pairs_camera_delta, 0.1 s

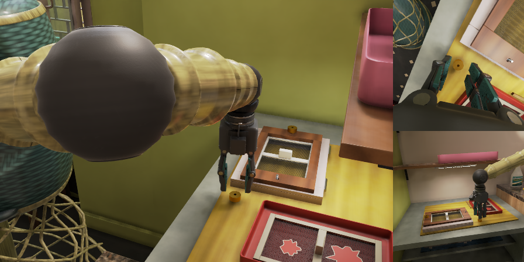R 91 112 882, 0 89 45, 99 5 -11, 42. Camera 564, 0 -89 -45

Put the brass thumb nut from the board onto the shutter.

position x=-1 y=+22 z=+12 rotation rx=+0.0 ry=+0.0 rz=+0.1
